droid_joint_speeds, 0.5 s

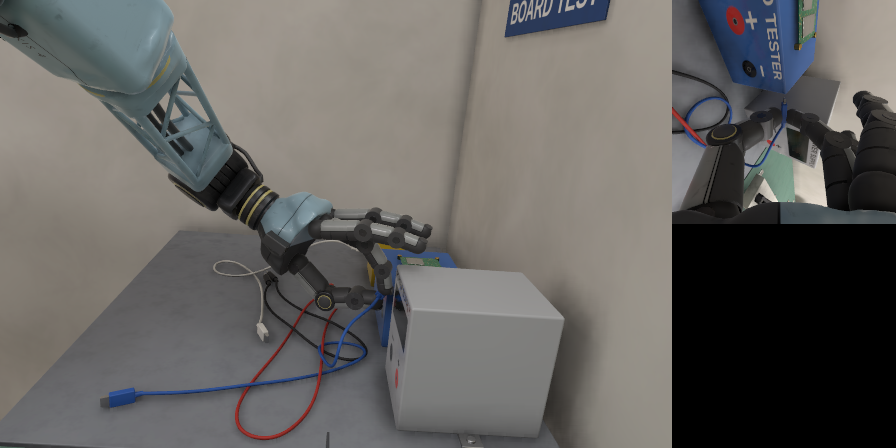R joints 52 92 59 103 -160 87 123, 820 -259 101, 58 -67 -46, 30 -35 89, 1, tips 0 -13 175, 30 95 176, 0 11 177, -30 95 176. Torso joints 682. Camera 413 -744 378, 55 79 -29, 83 -55 7

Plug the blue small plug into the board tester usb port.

[-0.24, -0.05, -0.18, -0.19, 0.15, 0.13, 0.29, 1.00, 0.000, 0.000, 0.000, 0.000, 0.000, 0.000, 0.000, 0.000, 0.000, 0.000, 0.000, 0.000, 0.009]
